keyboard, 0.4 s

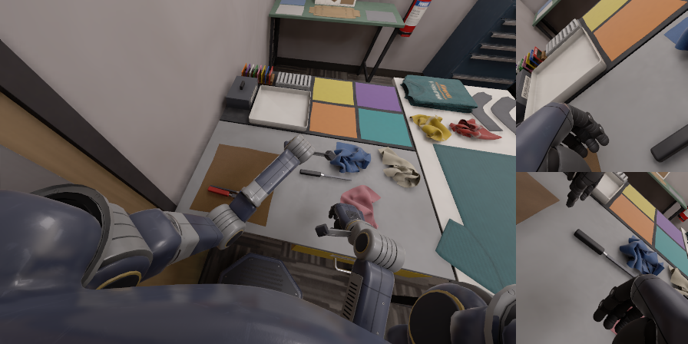R 252 598 171, 0 100 0, 21 0 98, 29, tips 15 25 124, 21 69 126, 4 69 125, -12 70 122, -27 71 109. L 153 608 436, -1 100 1, -19 0 -98, 42, tips 15 -18 125, 21 -75 125, 4 -75 126, -13 -76 122, -27 -78 109. Base. Head 12 58. Camera 1462, 0 85 53, 100 0 0

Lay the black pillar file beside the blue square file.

R> d34 r5 s17 x1 L> d67 f17 s8 q1 x1
